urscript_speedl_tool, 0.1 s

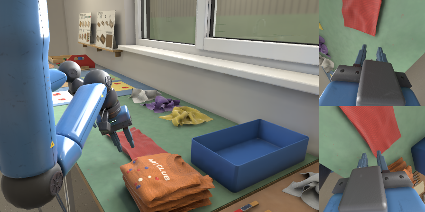R -107 372 723, 29 94 17, 94 -31 14, 30. L -239 372 927, 33 92 21, -77 39 -50, 33. Base. Camera 1209, 0 32 95, 100 0 0

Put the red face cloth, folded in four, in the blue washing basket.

speedl(in_tool([0.065, -0.001, 0.017, 0.18, -0.14, 0.63]), a=5) # right
rq_move(159) # right
speedl(in_tool([-0.057, -0.006, -0.019, -0.05, 0.03, -0.01]), a=5) # left
rq_move(167) # left
set_base([0.000, 0.000, 0.00])
